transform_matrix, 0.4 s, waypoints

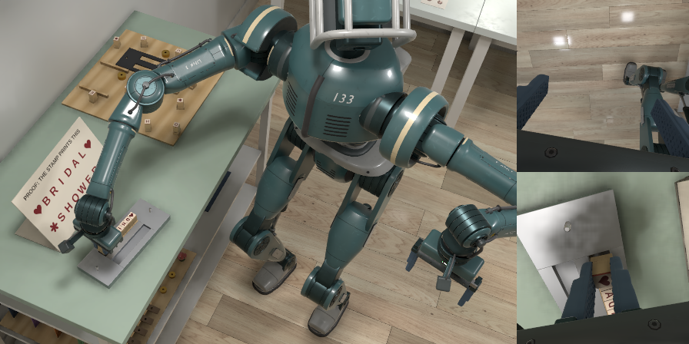R 589 -274 48, -9 -14 -99, 11 -98 13, 17. L 296 433 302, 0 0 -100, 0 -100 0, 110. Base. Camera 1044 499 1456, -50 -35 -79, -63 78 5
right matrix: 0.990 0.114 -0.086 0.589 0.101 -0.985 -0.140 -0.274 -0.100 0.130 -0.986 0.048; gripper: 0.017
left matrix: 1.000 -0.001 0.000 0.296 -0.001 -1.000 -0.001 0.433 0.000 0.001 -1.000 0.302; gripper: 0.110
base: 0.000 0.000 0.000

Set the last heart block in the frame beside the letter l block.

right matrix: 0.990 0.114 -0.083 0.587 0.101 -0.985 -0.140 -0.273 -0.098 0.130 -0.987 0.043; gripper: 0.000
